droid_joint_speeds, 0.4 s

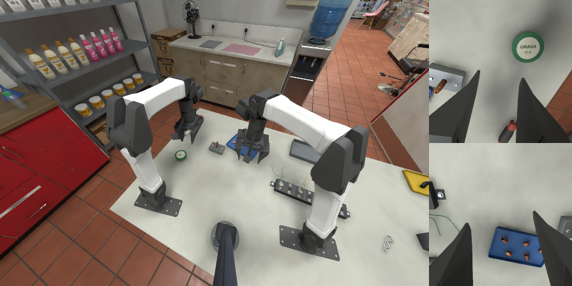R joints 45 22 72 87 90 45, 270 -42 147, -2 -1 -100, 0 100 -1, 75. L joints 12 7 91 83 89 5, 310 240 146, -3 -1 -100, 11 99 -2, 48. Camera -85 18 642, 63 15 -76, 23 -97 0

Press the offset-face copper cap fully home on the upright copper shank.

[-0.47, -0.48, 0.60, -0.11, 0.00, -0.39, 0.00, 0.42, 0.48, -0.36, -0.19, -0.16, -0.10, 0.72]
